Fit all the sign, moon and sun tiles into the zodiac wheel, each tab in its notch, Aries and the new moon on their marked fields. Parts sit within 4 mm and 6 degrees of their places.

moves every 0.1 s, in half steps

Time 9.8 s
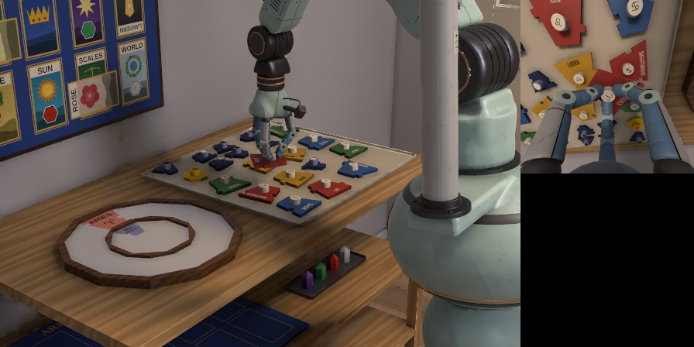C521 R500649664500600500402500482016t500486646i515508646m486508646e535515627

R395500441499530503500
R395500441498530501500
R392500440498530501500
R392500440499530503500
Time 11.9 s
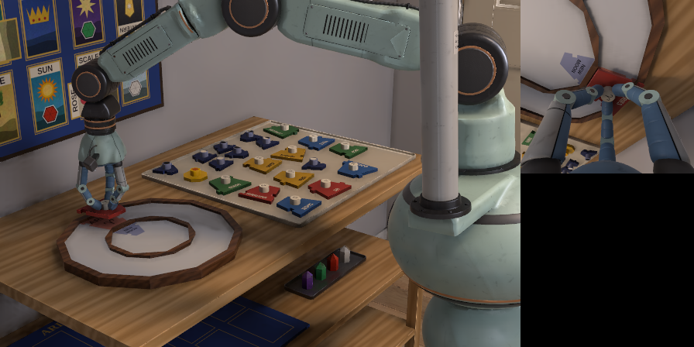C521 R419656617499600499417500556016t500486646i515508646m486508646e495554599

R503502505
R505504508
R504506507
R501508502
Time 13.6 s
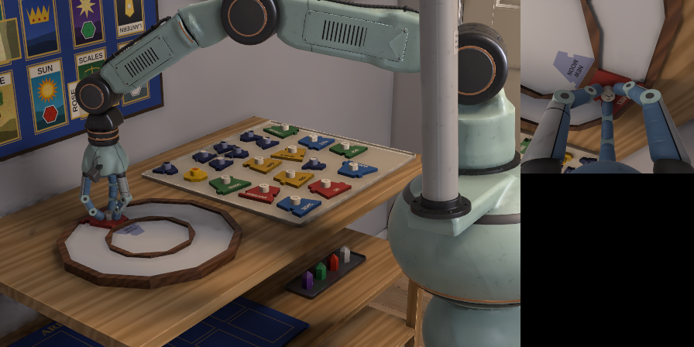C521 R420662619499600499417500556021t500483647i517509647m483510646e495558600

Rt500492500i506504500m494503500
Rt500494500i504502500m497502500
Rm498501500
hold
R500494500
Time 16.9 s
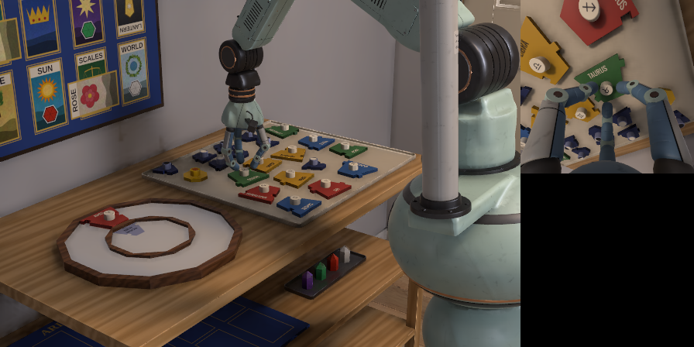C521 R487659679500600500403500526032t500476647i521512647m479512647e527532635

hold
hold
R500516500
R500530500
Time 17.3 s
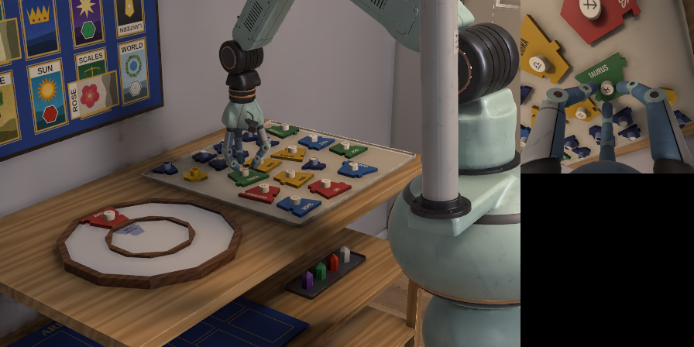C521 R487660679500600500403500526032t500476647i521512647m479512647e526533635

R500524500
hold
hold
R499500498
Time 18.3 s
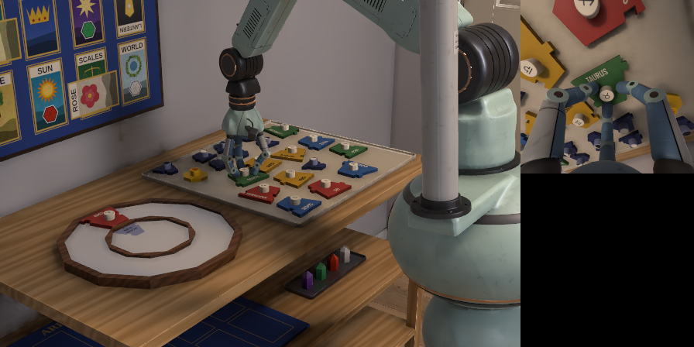C521 R487664679500600500403500526028t500479647i519511647m481511647e525535636

Rt500504500i496498500m503498500
Rt500504500i496498500m502499500
Rt500505499i494497498m506497498
Rt500509496i488493494m512493494
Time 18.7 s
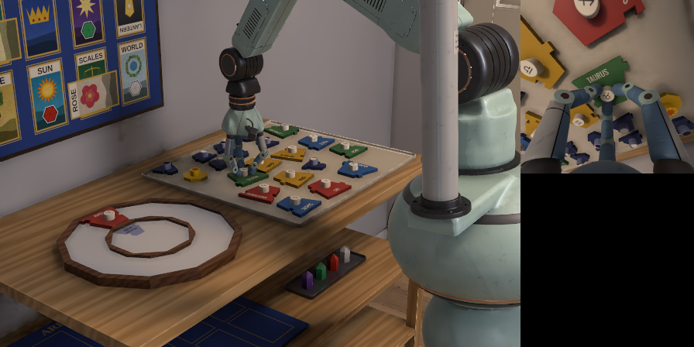C521 R487664679500600500403500526018t500484647i515509647m484509646e525535636

Rt500512493i485491490m516491490
Rt500511494m515491491
R500496500
R500486500i486492492m514492492
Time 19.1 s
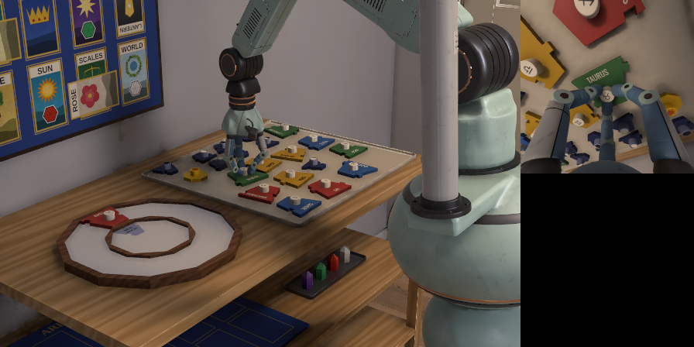C521 R487663679500600500403500526016t500484646i514508645m485508645e526535636

R494472494500504500500
R486462485500512500500
R469458470500528500500
R447460448498550501500
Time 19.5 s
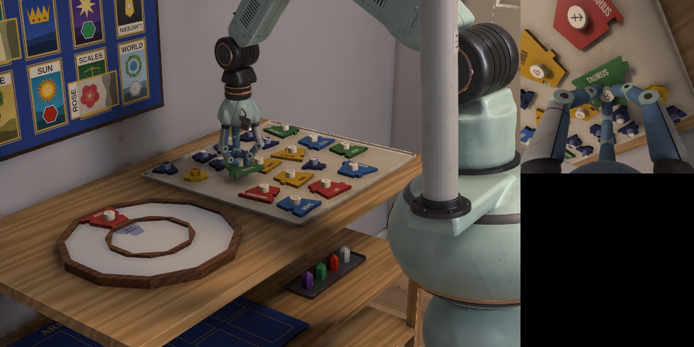C521 R484656676500600500407500536016t500484646i513508645m485508645e525530632

R431470430498568501500
R420484420500576500500
R418496417500580500500
R414500415498582501500
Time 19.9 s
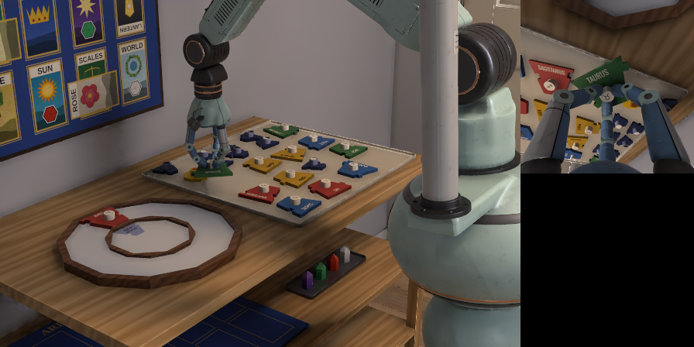C521 R467652659501600500439500579016t500484646i513508645m485508645e518528622

R415500416498582501500
R418500417498582501500
R418500417498582501500
R418500417498582501500
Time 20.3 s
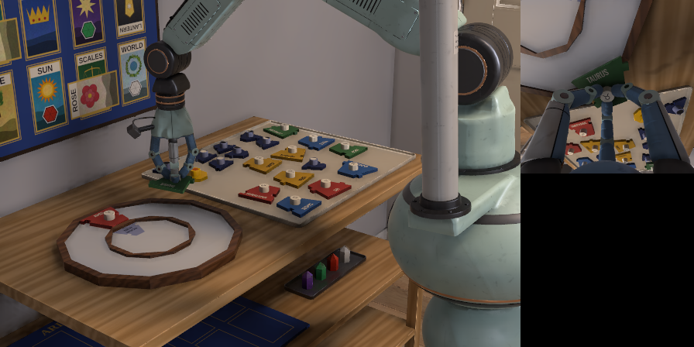C521 R449652641501600499496501600016t500484646i513508645m485508645e509533612

R415498416501582502500
R418500417501582502500
R417500415498582501500
R417502420498580501500
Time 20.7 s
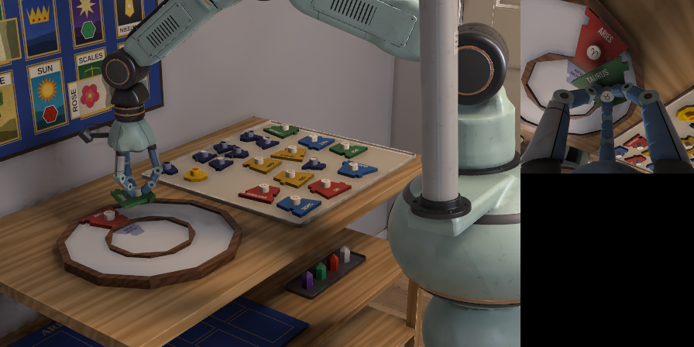C521 R431652622501600499554500584016t500484646i513508645m485508645e500541602

R421506422501578502500
R427514428501572502500
R445520445498556501500
R467524466498534501500
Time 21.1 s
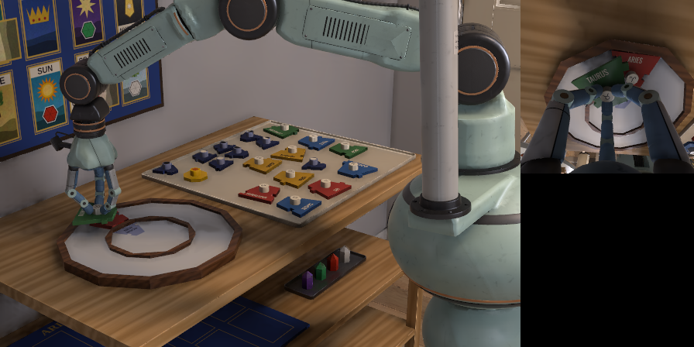C521 R416654607501600499589500545016t500484646i513508645m485508645e493556593

R483522485501516502500
R494518494501506502500
R497510499
hold
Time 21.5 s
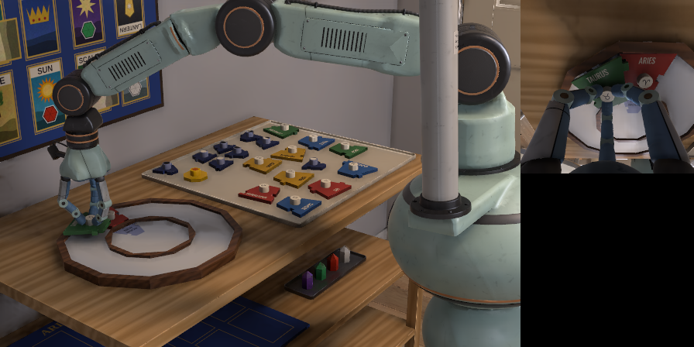C521 R413658605500600500592500538016t500484646i513508645m485508645e492561591

hold
hold
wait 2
R503500501
hold
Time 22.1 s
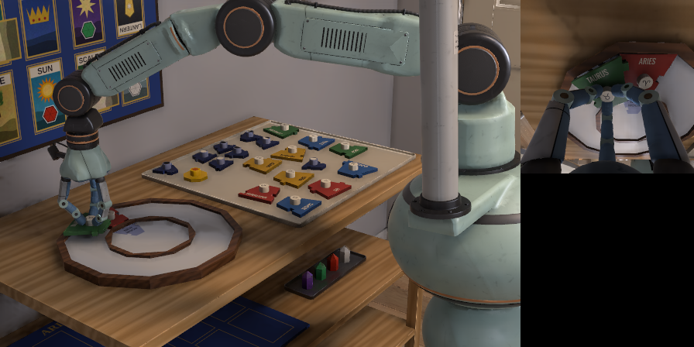C521 R414658605500600500592500539016t500484646i513508645m485508645e492561592

hold
hold
R498504501497498499500
R499508503494496499500
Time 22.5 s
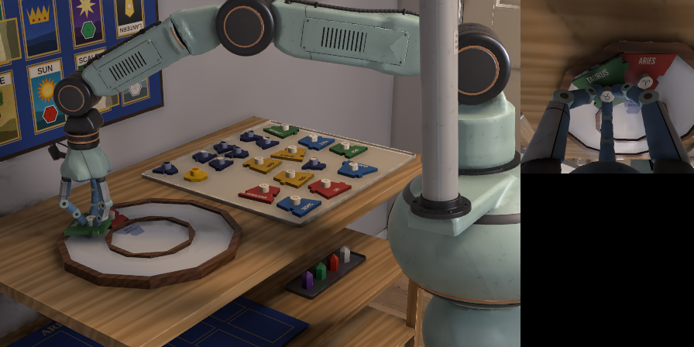C521 R413659605500600499592500539016t500484646i513508645m485508645e492561592

R501512502
R498512501498500501500
R500512500
R500510500
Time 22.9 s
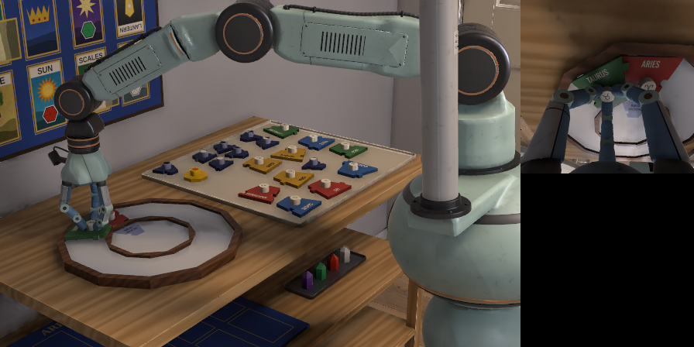C521 R413661605500600497592501540016t500484646i513508645m485508645e492564593

hold
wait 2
Rt500506498i493496497m507496497
Rt500499500i499500500m501500500
Rt500498500i502501500m498501500
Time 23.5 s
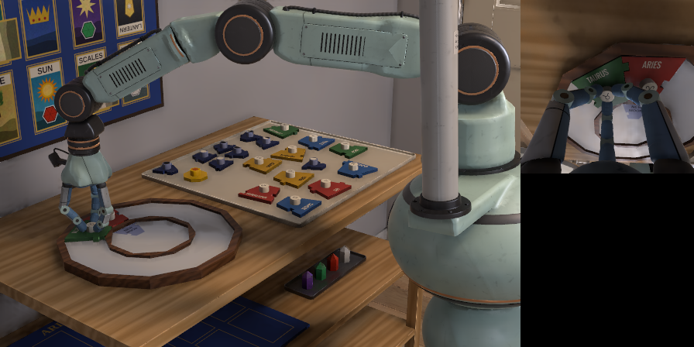C521 R413662605500600497592501540018t500483646i514508646m485509646e492564593

Rt500496500i503502500m497502500
Rt500496499i503502499m497502499
Rt500497500
Rt500497500i503502500m498501500
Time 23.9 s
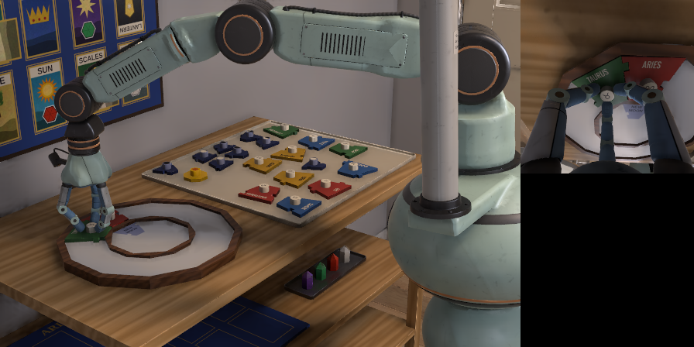C521 R413662605500600497592501540026t500479646i518510645m481511645e492564593

Rt500498501i503502501m498501501
R500498500
R500492500m499501501
R506484506t500499500
R514476515
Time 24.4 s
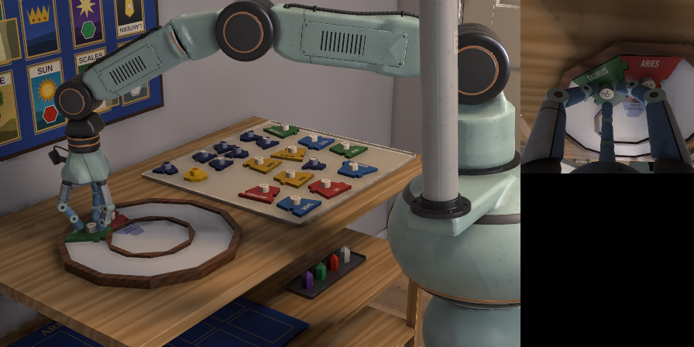C521 R414660605500600497592501540031t500477647i520512646m480512646e492562593

R531472535
R553476559
R569482577
R578490588502500499500
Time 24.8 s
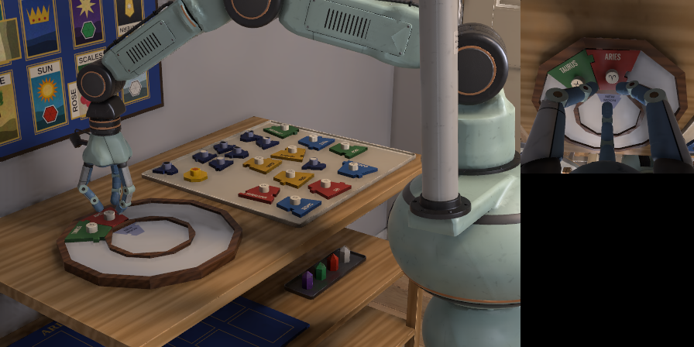C521 R424655617500600497592501540031t500476647i520512646m480512647e497548600

R582496590
R583498592
R583500592
R584500594502500499500
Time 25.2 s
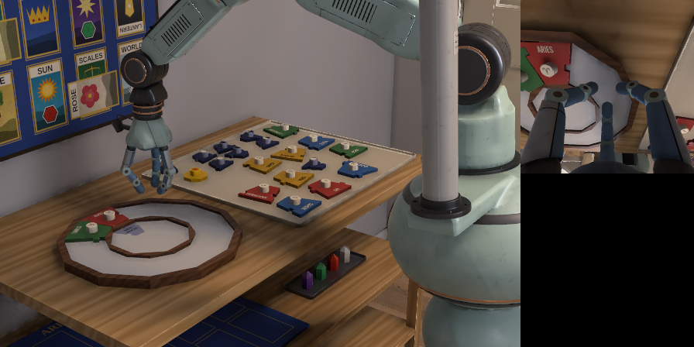C521 R442655638500600498592501540031t500476647i520512646m480512647e506538611

R582500590
R583500592
R584500594
R584500594
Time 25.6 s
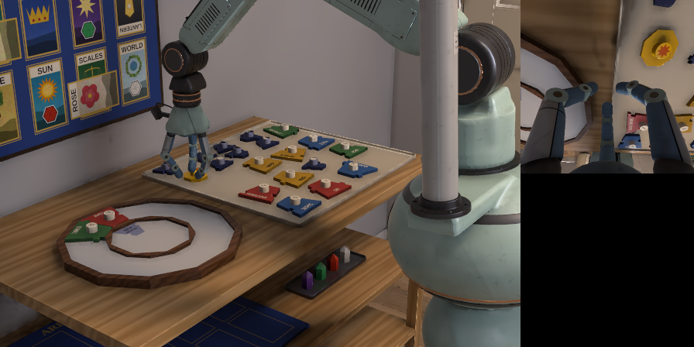C521 R460654658500600498592501540031t500476647i520512646m480512647e514534622

R583500592502500499500
R583500592
R580500591
R583502592
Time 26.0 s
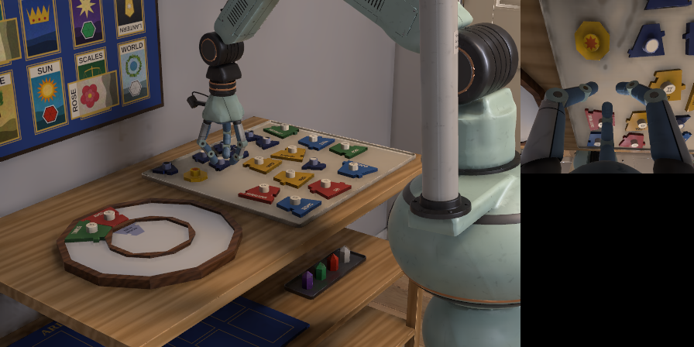C521 R478655678500600498592501540031t500476647i520512646m480512647e524533633

R579504590502500499500
R570510579
R557514561
R536516539
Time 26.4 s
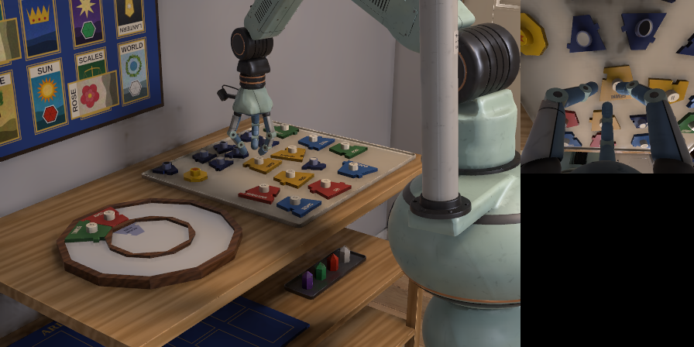C521 R494656695500600499592501540031t500476647i520512646m480512647e532537642

R516516518
R504512507
R501506502
R500504500
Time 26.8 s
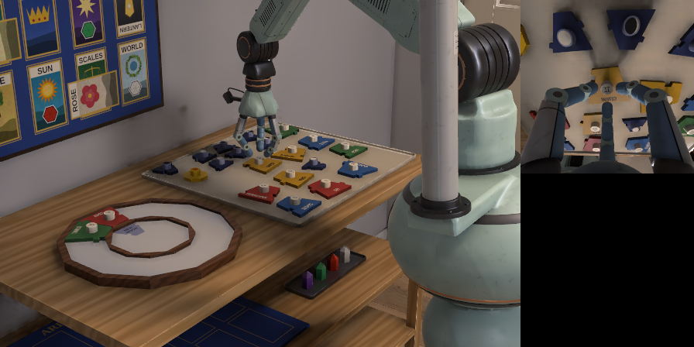C521 R496659698500600499592500540031t500476647i520512646m480512647e533539644

hold
hold
hold
R499516498
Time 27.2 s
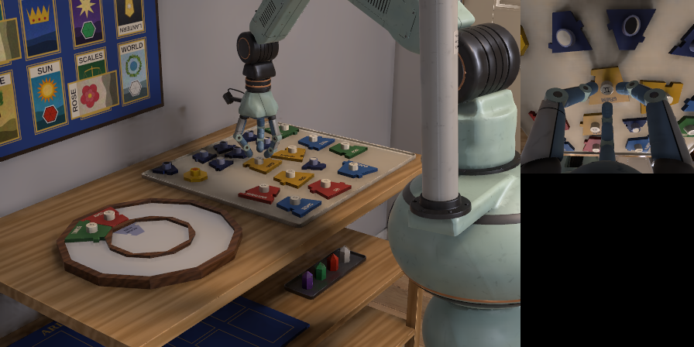C521 R496660698500600499592500540031t500476647i520512646m480512647e533539644

R500530500
R500522500
hold
R500500500
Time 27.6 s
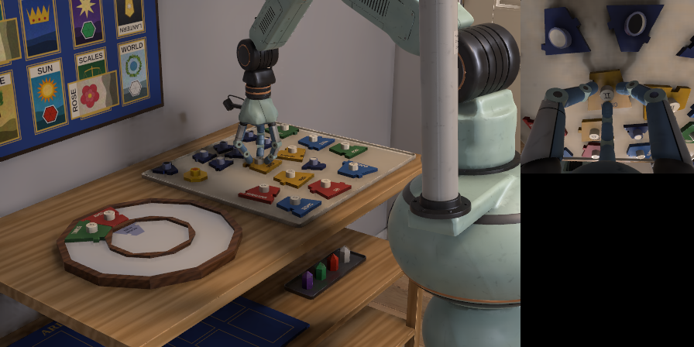C521 R496663698500600499592500540031t500476647i520512646m480512647e532542645

hold
Rt500506500i496497500m505497500
Rt500502499i499499499m502499499
Rt500506498i493496497m508496497
Rt500504500i497498500m504498500
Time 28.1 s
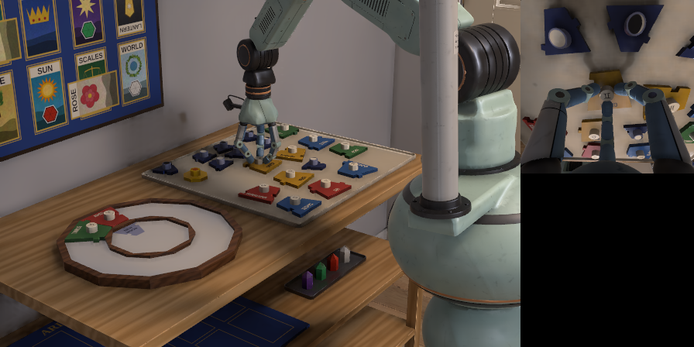C521 R496663698500600499592500540023t500480646i517510645m484510645e532542645

Rt500503501i498499501m502499501
Rt500499500i501501500m499500500
R500502500t500504498i494497497m506496496
Rt500509495i488493493m513492492
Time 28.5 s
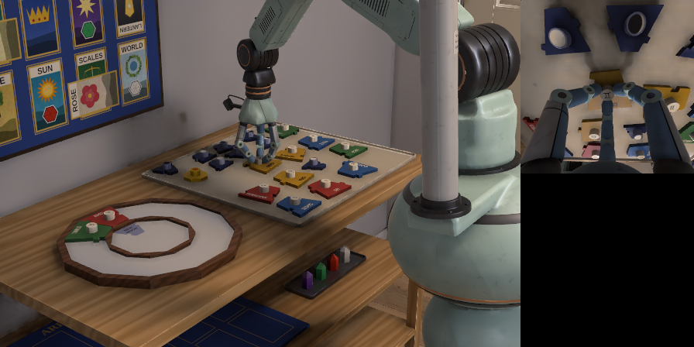C521 R496663698500600499592500540019t500482646i515509645m485509645e532542645

R500498500t500510495i487493493m513492492
R500490500m512493493
R499480498
R494466490500492500500
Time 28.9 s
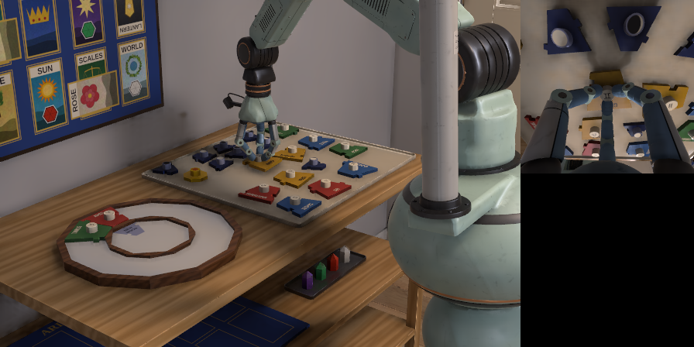C521 R496662698500600499592500540016t500483645i514508645m486508645e532540644

R485456479500478500500
R469458458500456500500
R453464440500436500500
R444478429500422500500
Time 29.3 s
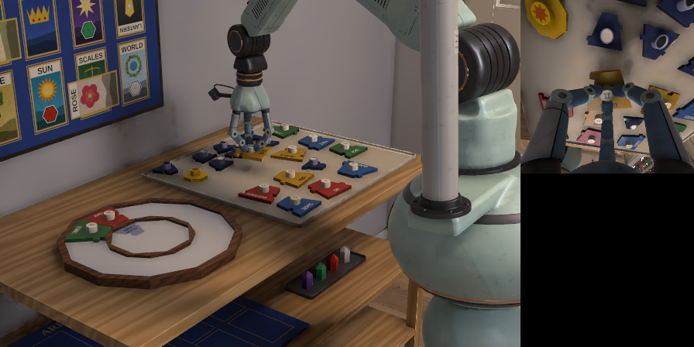C521 R489653689500600500575500566016t500483645i514508645m486508645e530532638

R440490422499414498500
R439498418499412498500
R439500420500414500500
R439500420498414501500
